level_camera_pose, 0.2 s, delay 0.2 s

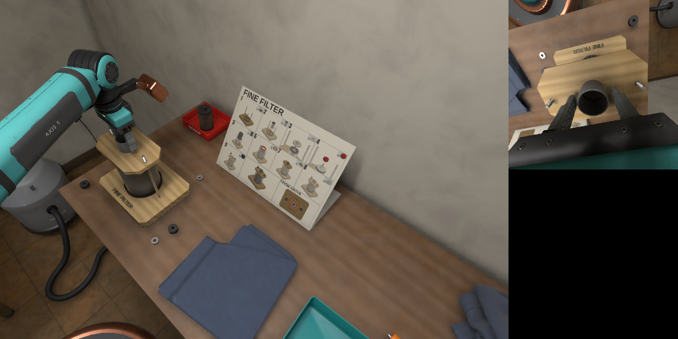R -359 599 608, 0 100 0, -75 0 66, 62. Base. Camera 1654, 1 76 65, 100 -1 0
R410650402500600500425500566062 B500500500

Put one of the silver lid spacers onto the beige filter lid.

R410646402
